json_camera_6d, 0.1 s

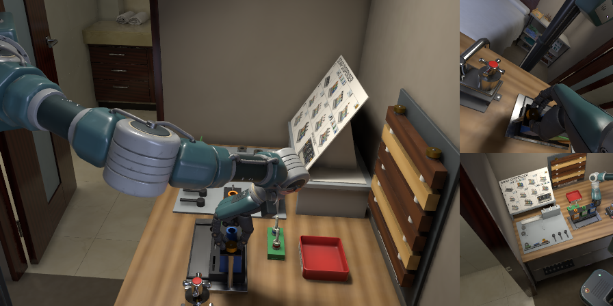R 4 201 920, -2 88 47, -97 -13 20, 17, tips 12 30 124, 24 64 125, 6 61 123, -10 40 61, -21 39 55. Base. Camera 750, 2 -88 -47
{"arm": {"position": [0.004, 0.201, 0.920], "rotation": [-0.241, 0.453, -0.858, -0.970, -0.129, 0.204], "gripper": 0.017, "thumb": [0.012, 0.030, 0.124], "index": [0.024, 0.064, 0.125], "middle": [0.006, 0.061, 0.123], "ring": [-0.010, 0.040, 0.061], "little": [-0.021, 0.039, 0.055]}, "base": [0.000, 0.000, 0.000]}

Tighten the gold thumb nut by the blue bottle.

{"arm": {"position": [0.003, 0.201, 0.919], "rotation": [-0.662, 0.343, -0.667, -0.749, -0.326, 0.576], "gripper": 0.004, "thumb": [0.014, 0.033, 0.123], "index": [0.024, 0.063, 0.125], "middle": [0.006, 0.060, 0.124], "ring": [-0.010, 0.040, 0.062], "little": [-0.021, 0.039, 0.056]}, "base": [0.000, 0.000, 0.000]}
